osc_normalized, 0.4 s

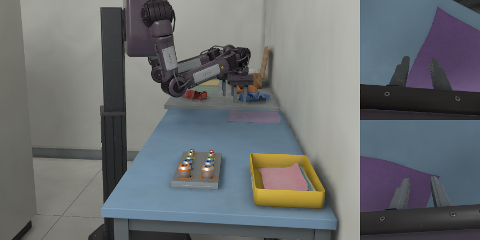R 468 -92 108, 0 0 -100, -100 0 0, 34. L 468 89 107, 0 0 -100, 100 0 0, 34. Base. Camera -174 -2019 493, 18 96 -23, 98 -18 0

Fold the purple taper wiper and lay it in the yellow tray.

[0.070, 0.022, -0.059, 0.001, 0.001, -0.083, 0.38, 0.117, 0.016, -0.054, -0.001, 0.001, -0.084, 0.38, 0.000, 0.000, 0.000]
